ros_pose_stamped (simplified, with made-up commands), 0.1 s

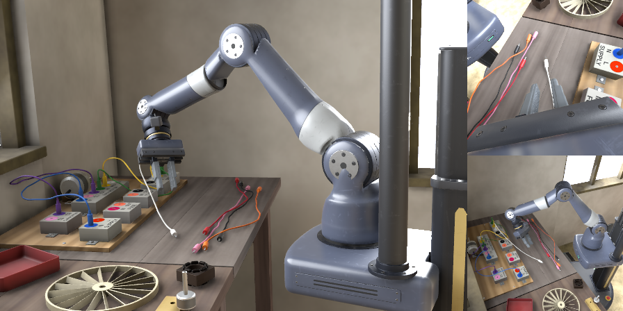R 520 50 99, -46 46 -76, 62 78 10, 24. Base. Camera -314 1203 458, 48 -86 -20, -88 -48 -4
pose: {position: {x: 0.5201, y: 0.0503, z: 0.0987}, orientation: {x: -0.291, y: -0.891, z: -0.159, w: 0.310}}
gripper: {position: 0.0244}
base: {forward: 0.0000, left: 0.0000, turn_left: 0.000}

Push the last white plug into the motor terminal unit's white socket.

pose: {position: {x: 0.5067, y: 0.0727, z: 0.0796}, orientation: {x: -0.326, y: -0.855, z: -0.165, w: 0.368}}
base: {forward: -0.0001, left: 0.0000, turn_left: 0.000}
